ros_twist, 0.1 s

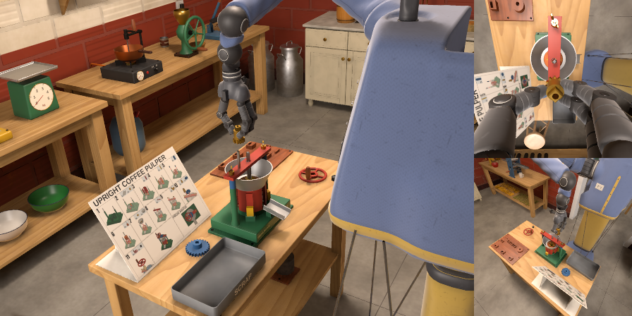R 600 -149 381, -2 -1 -100, -99 10 1, 20, tips 0 -21 176, 15 22 177, -15 21 177. Base. Camera -177 1094 1057, 47 -75 -47, -86 -50 -6

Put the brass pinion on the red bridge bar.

twist: {linear: {x: 0.002, y: 0.009, z: -0.064}, angular: {x: 0.00, y: 0.00, z: 0.00}}
gripper: {position: 0.006}
thumb: {thumb_x: 0.000, thumb_y: 0.000, thumb_z: 0.000}
index: {index_x: 0.000, index_y: 0.000, index_z: 0.000}
middle: {middle_x: 0.000, middle_y: 0.000, middle_z: 0.000}
cmd_vel: {linear: {x: 0.000, y: 0.000}, angular: {z: 0.00}}
